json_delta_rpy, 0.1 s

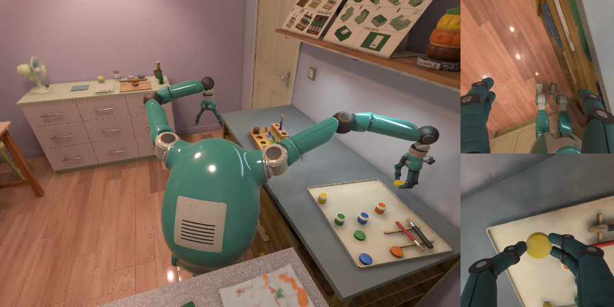R 213 -783 114, 1 1 -100, -98 -19 -1, 31, tips 0 -24 144, 12 24 146, -12 26 146. L 495 163 149, 0 0 -100, 0 -100 0, 126, tips 0 75 145, 12 -74 147, -12 -74 147. Base. Camera -714 -213 796, 81 17 -56, 21 -98 1

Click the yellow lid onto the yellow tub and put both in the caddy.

{"right": {"grip": 0.13}, "base": {"forward": -3.9, "left": 7.9, "turn_left": 0.0}}
